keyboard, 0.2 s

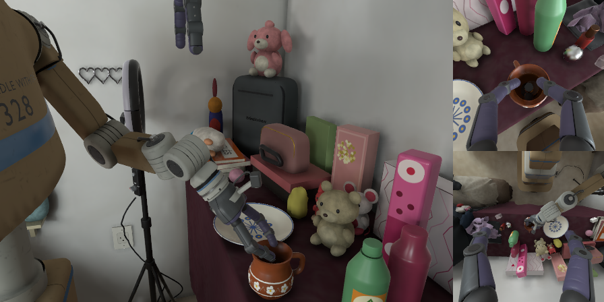R -55 14 493, 0 100 0, -25 0 97, 126, tips 0 -74 146, 0 74 147. L 83 394 548, 67 73 -16, -23 0 -97, 29, tips 0 22 146, 0 -23 147. Camera 496, 0 34 94, 100 0 0

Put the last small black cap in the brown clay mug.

L> a1 r16 w1 l2 z6 thumb 0 6 0 index 0 -5 0
